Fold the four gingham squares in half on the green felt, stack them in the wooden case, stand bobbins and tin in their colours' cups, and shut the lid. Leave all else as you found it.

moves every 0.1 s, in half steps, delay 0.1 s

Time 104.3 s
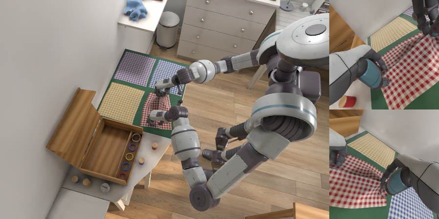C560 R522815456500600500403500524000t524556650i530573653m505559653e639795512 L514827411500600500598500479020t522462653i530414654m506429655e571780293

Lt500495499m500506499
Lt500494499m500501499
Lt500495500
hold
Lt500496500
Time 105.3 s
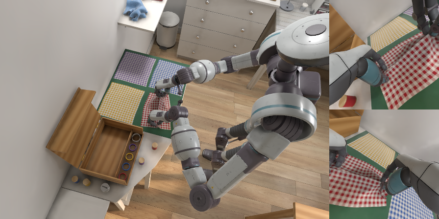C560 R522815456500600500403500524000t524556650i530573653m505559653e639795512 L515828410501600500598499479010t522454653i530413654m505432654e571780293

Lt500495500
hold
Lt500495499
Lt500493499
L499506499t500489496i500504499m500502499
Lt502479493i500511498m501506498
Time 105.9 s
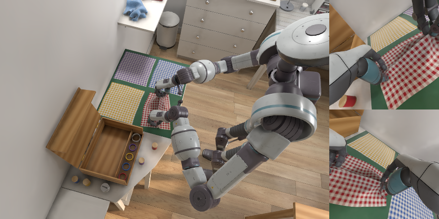C560 R522815456500600500403500524000t524556650i530573653m505559653e639795512 L515827410501600500598499479006t522450654i530414654m505432654e571780293

Lt503472488i499517496m501509496
Li499515496
Lt501485493i500511497m500507497
L501504501m500504498
L500506500
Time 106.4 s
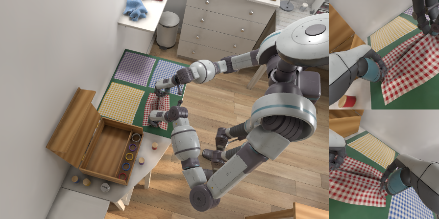C560 R522815456500600500403500524000t524556650i530573653m505558653e639795512 L514828410500600500598500480000t523433648i530421653m506440651e571780293

Lm500502499
hold
hold
hold
Lt502487494
hold
hold
Li499512496m501502499
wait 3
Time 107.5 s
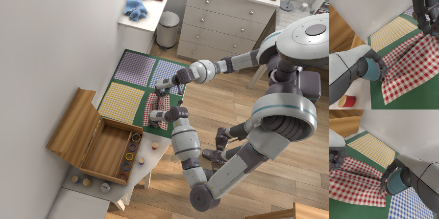C560 R522815456500600500403500524000t524556650i530573653m505558653e639795512 L514828410500600500598500479000t523433648i530421653m507441650e571780293

hold
hold
hold
L500504500
hold
L500506500
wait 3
R499500501 L499502501
R499498501 L499500501
R497496500 L496494501
R497494500 L494486500
R496492501 L493478502500502500500
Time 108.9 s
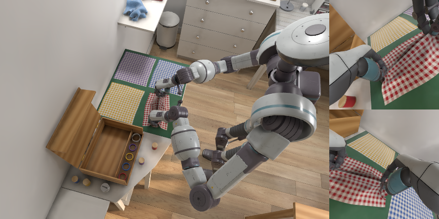C560 R522814456500600500403500524000t524556650i530573653m505558653e638795512 L514827411500600500598500480000t523432648i530421653m507442650e570780293

R496492501 L493474502
R496490501 L490470502
R496490501500498500500 L489470503500502500500m500501500
R496490501 L489472503
R496494501 L493482502
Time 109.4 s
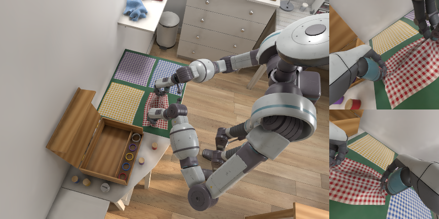C560 R521812456500600500403500524000t524556650i530573653m505558653e637794513 L512820411500600500598500478000t523432648i530420653m507442650e568778294

Re497496506 Lt501489494
hold
Lt501490494i499512497
L500500500t500497497i500507498m499498501
Lt499504500i500502500m499496502
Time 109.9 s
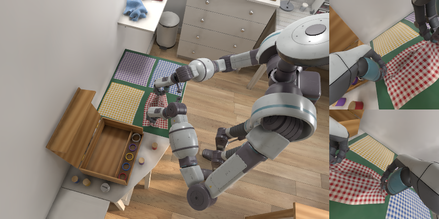C560 R520811456500600500403500524000t524556650i530573653m505558653e636794513 L511818411500600500598500478000t523433648i530421653m507442650e567778294

R500500500 Lt498511503i500497501m499494504
Lt498513504i500495501m499493504
Lt498514504i500495501m499491504
Lt498520504m500492501
R500502500 L501502499500498500500t499522502i500497500m499478503
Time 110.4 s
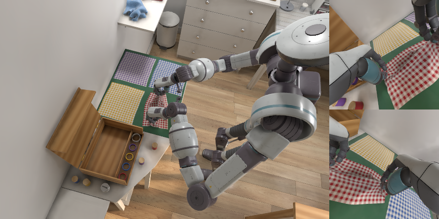C560 R520811456500600500403500524000t524556650i530573653m505558653e636793513 L511818411500600500598500478000t522446651i530416655m505435654e567778294

Lt499522501i500498500m500485500
R503506500 L503504500500496500500m500486500
R503508500 L501504501t500507500
R503512500 L503508503500496500500i500501500
R503512500 L501508501
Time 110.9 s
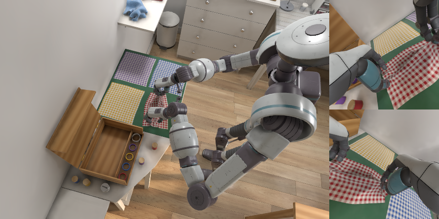C560 R521812456500600500403500524000t524556650i530573653m505558653e637794513 L511819411500600500598500480035t521470653i530414655m505416655e568779295

R504516499 L503514500500496500500t500499501i499501500
R504518499 L503518500
R504520499 L501522501500500500500
R504520499 L501522501
R503518500 L500518503
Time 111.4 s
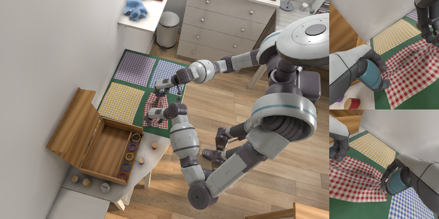C560 R521817456500600500403500524000t524556650i530573653m505558653e640795513 L512823411500600500598500482034t521469654i529415655m505415655e570780295

R503514500 L501514501
L500508500
hold
R499500499
hold
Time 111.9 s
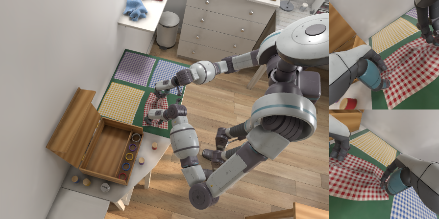C560 R522819456500600500403500524000t524556650i530573653m505558653e641795512 L512826412500600500598500482034t521469654i529415655m505415655e570781295

hold
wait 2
L500502500
L500504500
L501506501
hold
